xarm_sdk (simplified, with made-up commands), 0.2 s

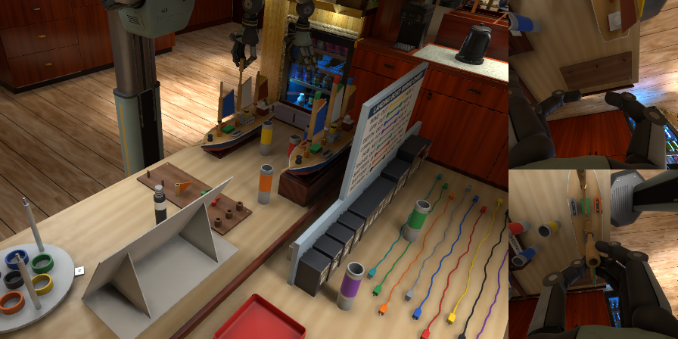R 451 54 1177, -8 -1 -100, -99 14 8, 0, tips 0 -10 144, 23 12 146, 0 7 146, -23 7 146. L 581 293 1141, 0 -1 -100, -90 43 0, 32, tips 0 26 129, 23 -103 129, 0 -24 131, -23 -103 129. Base. Camera 1236 -1260 1726, -38 72 -57, 86 51 7
right.set_servo_cartesian([451.4, 53.6, 1177.5, 175.5, -1.4, -98.0])
right.set_gripper_position(0)
right.move_thumb(0.0, -9.6, 144.3)
right.move_index(23.0, 11.7, 145.8)
right.move_middle(0.0, 7.3, 146.4)
right.move_ring(-23.0, 7.2, 146.2)
left.set_servo_cartesian([581.3, 293.1, 1141.3, -179.9, -0.3, -115.2])
left.set_gripper_position(214)
left.move_thumb(0.0, 25.6, 129.2)
left.move_index(23.0, -102.6, 128.9)
left.move_middle(0.0, -23.9, 130.7)
left.move_ring(-23.0, -102.6, 129.2)
base.move(0.0, 0.0, 0.0)

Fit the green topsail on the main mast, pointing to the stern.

right.set_servo_cartesian([451.4, 52.6, 1153.7, 175.5, -1.4, -98.0])
right.move_thumb(0.0, -3.2, 141.4)
right.move_index(23.0, 6.3, 143.5)
right.move_middle(0.0, 4.1, 145.2)
right.move_ring(-23.0, 4.2, 145.1)
left.set_servo_cartesian([581.3, 292.8, 1141.3, -179.9, -0.2, -115.2])
left.set_gripper_position(215)
left.move_thumb(0.0, 25.9, 129.5)
left.move_middle(0.0, -23.8, 130.5)
left.move_ring(-23.0, -102.7, 129.4)
base.move(0.0, 0.1, 0.0)
